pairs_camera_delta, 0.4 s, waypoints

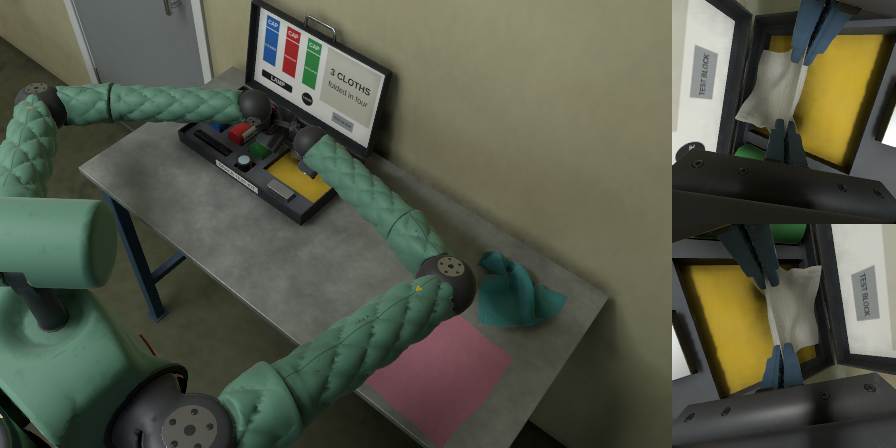R -38 -162 1696, 9 13 99, 58 -81 5, 3. L -110 -213 1732, 44 36 82, -58 81 -5, 3. Base. Camera 1317, 3 -61 -79

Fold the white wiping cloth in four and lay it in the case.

R: position x=-16 y=+31 z=+7 rotation rx=-0.6 ry=+0.3 rz=+0.1 grip=+1 | L: position x=-19 y=+29 z=+8 rotation rx=-1.9 ry=-1.7 rz=+0.9 grip=+1 | base forward=+0 left=+0 turn_left=+0.0
